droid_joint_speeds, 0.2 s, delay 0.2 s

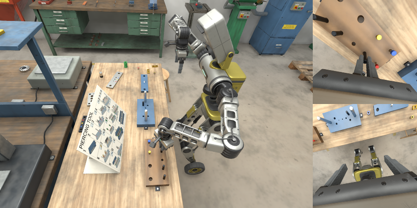R joints 128 25 -82 110 131 -98 91, 276 -45 333, 0 0 -100, 0 -100 0, 110. L joints 89 77 -93 107 88 -86 60, 397 378 80, 0 0 -100, 50 -87 0, 11. Torso joints 419. Base. Camera 507 833 921, -9 -68 -73, -100 7 5

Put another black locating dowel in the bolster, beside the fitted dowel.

[0.00, 0.00, 0.00, 0.00, 0.00, 0.00, 0.00, 0.00, 0.36, -0.34, 0.12, 0.07, 0.24, -0.43, 0.43, 1.00, -0.001, 0.000, 0.000, 0.00]
